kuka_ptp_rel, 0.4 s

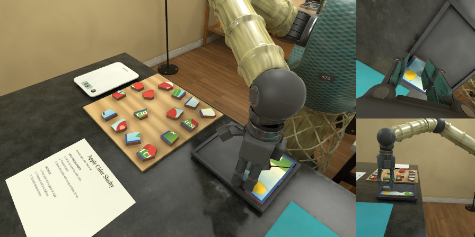R joints 121 20 56 81 -57 -76 -54, 850 -50 55, 1 0 -100, -98 -19 -1, 41. Torso joints 592. Camera 1183 5 505, -58 -45 -68, -62 78 0

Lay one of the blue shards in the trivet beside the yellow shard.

PTP_REL {A1 -0.38, A2 -0.11, A3 -0.38, A4 0.28, A5 -0.20, A6 0.77, A7 0.20}
GRIP(37.5)
